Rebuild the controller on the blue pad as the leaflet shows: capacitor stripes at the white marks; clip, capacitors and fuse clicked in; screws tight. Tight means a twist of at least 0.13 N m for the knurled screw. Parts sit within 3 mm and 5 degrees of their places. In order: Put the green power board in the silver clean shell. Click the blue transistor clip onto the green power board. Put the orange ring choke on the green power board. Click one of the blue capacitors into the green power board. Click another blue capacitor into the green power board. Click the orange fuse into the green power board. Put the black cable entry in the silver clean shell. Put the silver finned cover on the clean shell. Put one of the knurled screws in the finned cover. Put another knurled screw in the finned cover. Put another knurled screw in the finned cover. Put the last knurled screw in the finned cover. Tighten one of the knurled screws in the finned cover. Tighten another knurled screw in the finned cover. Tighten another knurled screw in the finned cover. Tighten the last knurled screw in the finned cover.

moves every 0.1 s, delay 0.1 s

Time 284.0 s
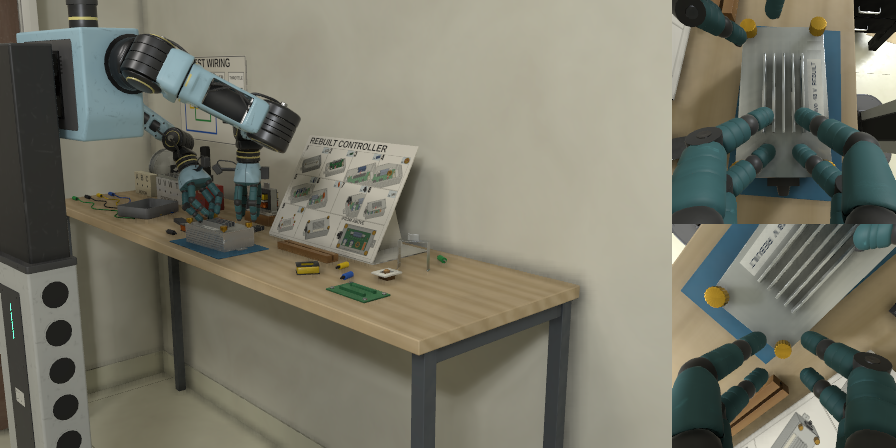C512 R442589720496600502505498600028t519478631i519522631m481522631r481477631e466527646 L414592735539582458427500432017t518516631i519484631m481485631r481516631e332508783

R502498503511434480500
R501498504514434482500
R499497504517434485500e513483467
R498497503519434489500e512482460 Lr500512504
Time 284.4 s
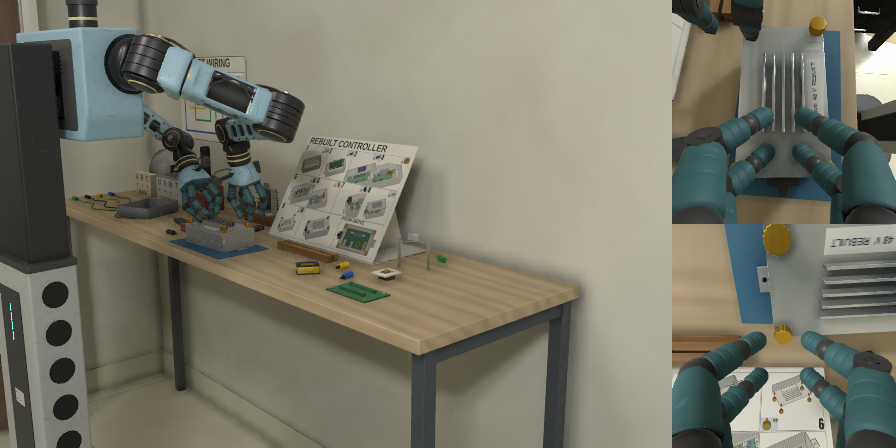C512 R444588721516597520427498568028t519478631i519522631m481522631r481477631e469522643 L414592735539582458427500432017t518516631i519484631m481484631r481515631e332508783

R496501502518433494500 Lm500496501
R495506501515434498500
R496510501510443501500
R498511501506457501500
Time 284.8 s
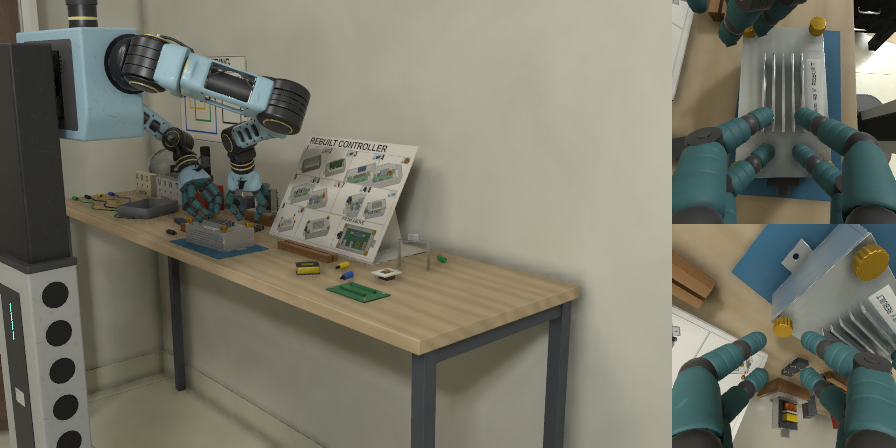C512 R442589722498589545400500497028t519478631i519522631m481522631r481477631e473516631 L414592735539582459427500432017t518516631i519484631m481484631r481515631e332508783

R500508501503474501500
R501504501502487501500 Lr500513504
hold
R500500500
